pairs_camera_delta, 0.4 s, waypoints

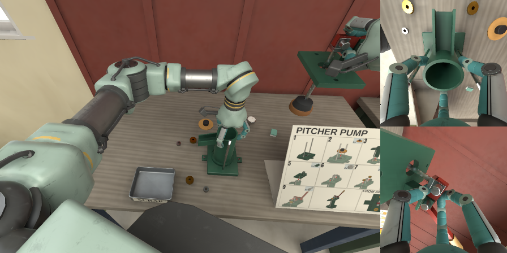R 337 -194 380, 11 -57 82, 2 -82 -57, 13, tips 0 -33 148, 3 -2 143, -7 -2 142. L 130 35 661, 1 67 75, -44 -67 60, 64, tips 0 40 146, 35 -21 146, -35 -20 146. Base. Head 26 48. Camera 672, 0 -66 -75

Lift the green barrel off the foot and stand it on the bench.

R: position x=-1 y=-2 z=-5 rotation rx=+0.2 ry=+0.2 rz=-0.1 grip=+13 thumb thumb_x=+0 thumb_y=+38 thumb_z=-19 index index_x=-30 index_y=-14 index_z=-30 middle middle_x=+31 middle_y=-11 middle_z=-27 | L: position x=-1 y=-14 z=-17 rotation rx=+0.1 ry=+0.0 rz=+0.0 grip=-14 thumb thumb_x=+0 thumb_y=-31 thumb_z=-11 index index_x=-38 index_y=+22 index_z=-19 middle middle_x=+38 middle_y=+21 middle_z=-18 | base forward=+0 left=+0 turn_left=+0.0
